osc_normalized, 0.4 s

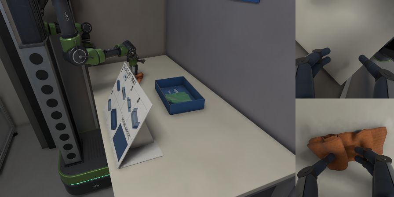R 428 2 39, 3 4 -100, -52 -85 -5, 45, tips 0 -32 146, 12 31 147, -12 30 147. L 189 204 112, 37 4 -93, -78 -52 -34, 66, tips 0 42 146, 12 -41 146, -12 -41 147. Base. Camera 156 -1223 625, 24 81 -53, 95 -30 -4

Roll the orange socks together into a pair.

[0.006, 0.008, 0.174, 0.129, -0.083, 0.000, -0.22, 0.000, -0.032, 0.004, 0.000, 0.041, 0.000, 0.000, 0.041, 0.000, 0.000, 0.000, 0.000, 0.000, 0.000, 0.000, -0.06, 0.000, 0.000, 0.000, 0.000, 0.000, 0.000, 0.000, 0.000, 0.000, 0.000, 0.000, 0.000]
